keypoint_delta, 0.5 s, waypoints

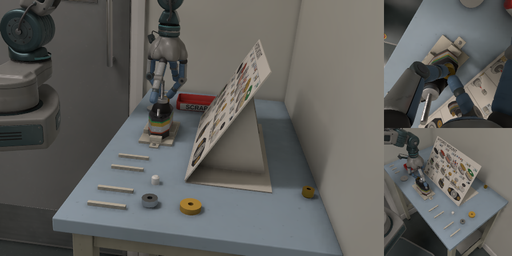R -52 323 1074, 0 100 -1, 98 0 -20, 6, tips 0 -13 158, 121 0 140, 0 12 158, -122 0 140. Base. Camera 430, 3 37 93, 100 -7 0

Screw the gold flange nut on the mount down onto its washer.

R500504500520500516482500488t500513493i488500509m500483490r512500509 B500500500
